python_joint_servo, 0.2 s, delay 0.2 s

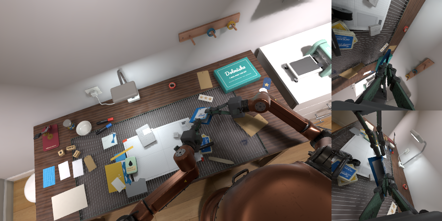R joints -5 39 5 113 -103 51 -98, 525 -247 976, 68 58 -44, 63 -16 76, 0. L joints 58 37 -80 120 13 -40 -5, 517 -156 1002, 42 -76 -50, 63 -16 76, 4. Torso joints 456. Camera 214 154 2048, 41 -21 -89, -68 -72 -14
right.servo_j([-0.082, 0.682, 0.093, 1.979, -1.789, 0.887, -1.711])
right.gripper.move(0.000)
left.servo_j([1.019, 0.653, -1.400, 2.090, 0.226, -0.704, -0.079])
left.gripper.move(0.004)
torso.move(0.456)

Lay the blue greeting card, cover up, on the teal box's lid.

right.servo_j([-0.098, 0.692, 0.116, 1.977, -1.809, 0.871, -1.703])
left.servo_j([1.008, 0.772, -1.384, 2.219, 0.236, -0.722, -0.071])
left.gripper.move(0.030)
